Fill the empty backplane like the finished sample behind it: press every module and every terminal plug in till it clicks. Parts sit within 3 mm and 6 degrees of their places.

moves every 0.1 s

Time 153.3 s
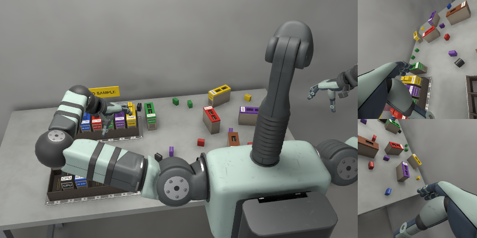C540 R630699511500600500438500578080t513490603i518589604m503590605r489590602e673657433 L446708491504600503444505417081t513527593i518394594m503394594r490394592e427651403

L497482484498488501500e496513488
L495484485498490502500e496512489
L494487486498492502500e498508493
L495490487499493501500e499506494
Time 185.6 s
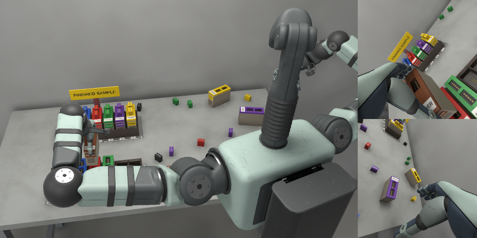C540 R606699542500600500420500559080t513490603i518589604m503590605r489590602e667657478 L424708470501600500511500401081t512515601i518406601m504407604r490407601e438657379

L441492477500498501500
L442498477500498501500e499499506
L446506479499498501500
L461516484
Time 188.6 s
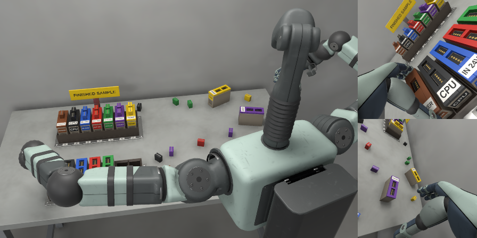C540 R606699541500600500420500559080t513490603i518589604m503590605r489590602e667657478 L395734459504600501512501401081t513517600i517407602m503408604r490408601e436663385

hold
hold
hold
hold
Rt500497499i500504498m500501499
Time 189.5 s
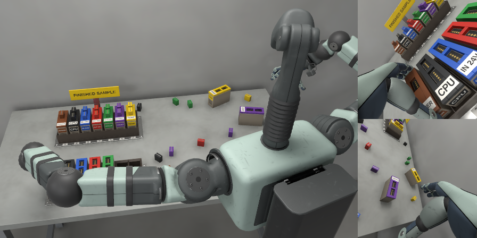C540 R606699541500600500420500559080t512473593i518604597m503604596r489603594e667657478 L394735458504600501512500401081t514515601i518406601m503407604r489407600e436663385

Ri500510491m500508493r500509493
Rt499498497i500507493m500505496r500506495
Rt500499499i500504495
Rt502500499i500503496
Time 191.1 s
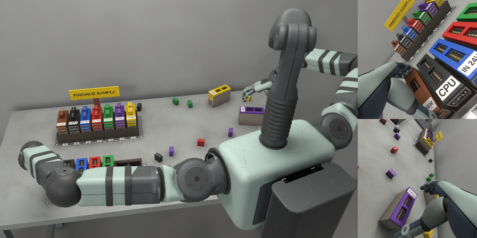C540 R581727546501600500401501517080t513482599i517601596m503604595r489607591e650652495 L394735459504600500512500401081t514521598i518402598m503403601r489402597e436663384

R479523502501488501500 L503490499t498510491i500489492m500490493r500490493
R492510500500494501500 L506478499500501500500t497506494i500493496m501493495
L517466501500503501500t498501498i500498499
L532459504500505501500t500499501i500501501
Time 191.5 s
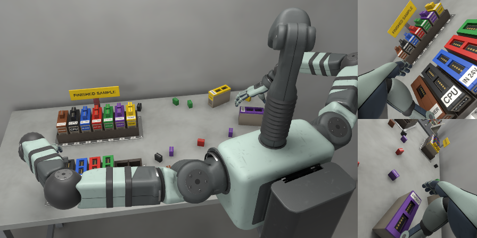C540 R578731546500600500400500509080t513473593i518605594m503606595r489607591e644653499 L399725459504600500509500400081t513528592i518393592m504394595r489394591e436662382

L544457507500507501500i500502501
L549459509500509501500
L552462510500509502500
L552464510500509502500
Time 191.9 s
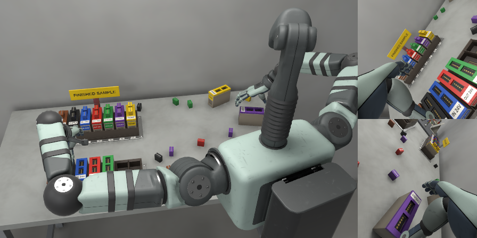C540 R578731546500600500400500509080t513473593i518605594m503606595r489607591e644654499 L419709464501600500497500400081t513527593i518395593m504394595r489394591e438661377

R501500499 L547467508500508501500
L538473505500507500500
L525483503500505500500
L511492501500502500500
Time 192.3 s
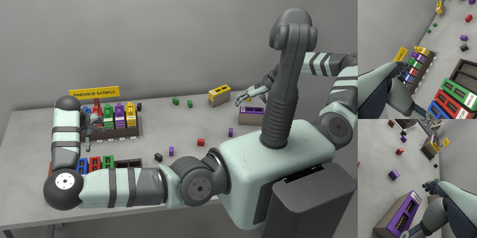C540 R578731546500600500400500509080t513473593i518605594m503606595r489607591e644654499 L432699466500600500489500401081t513527593i518395593m504394595r489394591e438657377

hold
hold
L500500499
hold
hold
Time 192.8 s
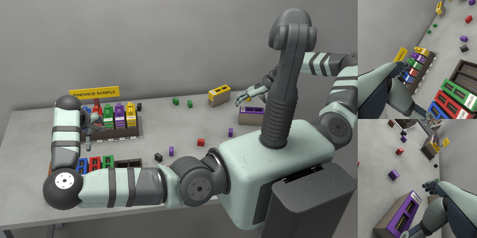C540 R578731546500600500400500509080t513473593i518605594m503606595r489607591e644654499 L432699466500600500489500401081t513527593i518395593m504394595r489394591e438656377

R502500500 L501500499
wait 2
R501499499
hold
R501501499t500501501i500497502m500497501r500499501
R500508498t500505503i500494504m500494504r500495504
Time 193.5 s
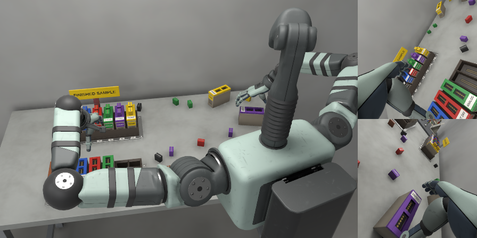C540 R578731546500600500400500509080t513473593i518605594m503606595r489607591e645654499 L432699466500600500489500401081t513527593i518395593m504394595r489394591e438656377

R499516498i500494504
R499518498t500504503i500495504m500496504r500495504
R500514499501501500500i500495503m500495503r500495504
R501508499t500501501i500494503m500495503r500495503
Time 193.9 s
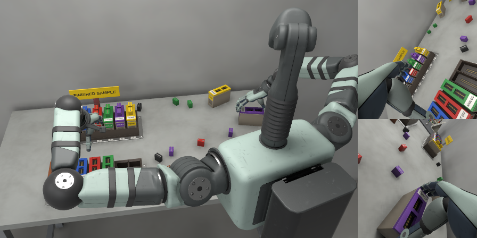C540 R578738546500600500400500509080t513478597i517598599m503599600r489601596e643656500 L432699466500600500489500401081t513527593i518395593m504394595r489394591e438656377

R501503498500500500500t500502501i500494503m500494503r500494504
Rt500503502i501500500m500495503r500494503
Rt500504503i500501500m500495503r500494503
R502500499t500504502m500498501r500494503
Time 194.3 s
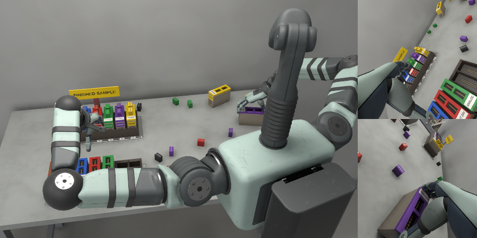C540 R578739546500600500400500509080t512481599i518597600m503594603r490594600e643657500 L432699466500600500489500401081t513527593i518395593m504394595r489394591e438656377

Rt500504502i500495502r500499500
Rt501515504i500488504m500495500r500497501
Rt500526506i500482505m500491501r500495501
Rt500528505i500483504m500490501
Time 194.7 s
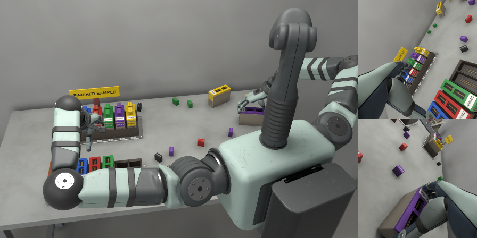C540 R578738546500600500400500509080t513485600i517593601m503593603r489593600e644657500 L432699466500600500489500401081t513527593i518395593m504394595r489394591e438656377

Rt500528505i500481505m500488502
Rt500528505i500482505
hold
R500498499t499527505
R500483499e503495497
R500469499e504490495
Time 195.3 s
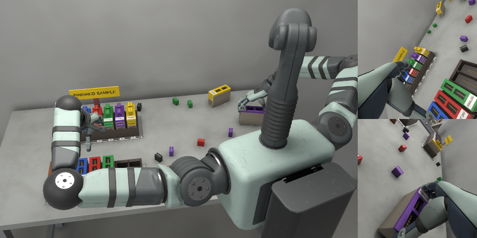C540 R578735546500600500400500509080t514485601i518594601m503593604r489593600e644656500 L432699466500600500489500401081t513527593i518395593m504394595r489394591e438656377

R500472499e502490496
R500487499e500496499
R500497499t497527504m501487502r501495502
hold
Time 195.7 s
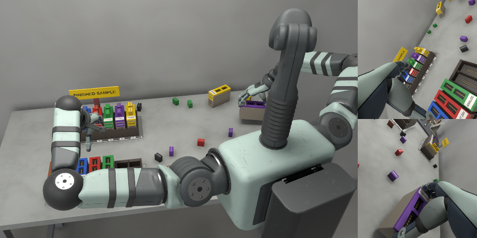C540 R578730546500600500400500509080t514485601i518594601m503593604r489594600e645654499 L432699466500600500489500401081t513527593i518395593m504394595r489394591e438656377

hold
Rt497526504i499480505r501493502
B501501503
B504503513
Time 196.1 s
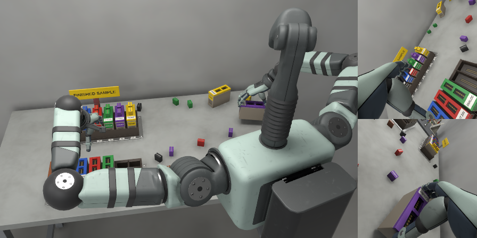C540 R577730546500600500400500509080t513485601i518594601m503593604r490593600e645654499 L432699466500600500490500401081t513527593i518395593m504394595r489394591e438656377

B508507528
B512510544
Rt496525504 B516513556
B519516565
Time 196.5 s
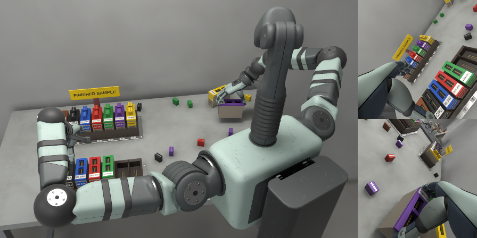C540 R551730550500600500400500495080t513485601i518594601m503593604r490593600e628654510 L418699451500600500503500400081t513527593i518395593m504394595r489394591e436656366

B521518572
B521519575
B521519575
B520518572
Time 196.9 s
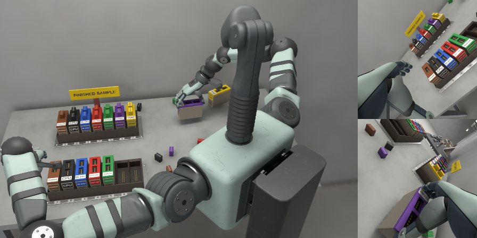C540 R508730548500600500403500474080t513485601i518594601m503593604r490593600e592654525 L399699422500600500524500403081t513527593i518395593m504394595r489394591e436657343

B518516566
B515513557
B512510544
Rt497524504i500480505m501486502r500492502 B509507530
